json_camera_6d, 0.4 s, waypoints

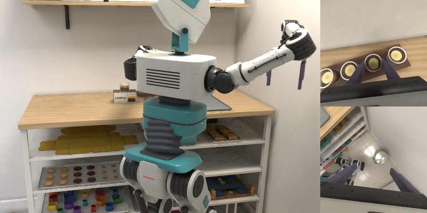R 566 -100 1588, -1 96 27, 84 16 -53, 128. L 48 -140 2393, -14 68 72, 97 -5 23, 59. Base. Camera 560, 1 -96 -27
{"right": {"position": [0.566, -0.100, 1.588], "rotation": [0.549, -0.220, 0.806, 0.836, 0.158, -0.526], "gripper": 0.128}, "left": {"position": [0.048, -0.140, 2.393], "rotation": [-0.190, -0.731, 0.655, 0.972, -0.048, 0.228], "gripper": 0.059}, "base": [0.000, 0.000, 0.000]}

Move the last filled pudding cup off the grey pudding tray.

{"right": {"position": [0.566, -0.100, 1.588], "rotation": [0.549, -0.220, 0.806, 0.836, 0.157, -0.526], "gripper": 0.128}, "left": {"position": [0.048, -0.138, 2.394], "rotation": [-0.185, -0.711, 0.679, 0.976, -0.051, 0.213], "gripper": 0.071}, "base": [0.000, 0.000, 0.000]}
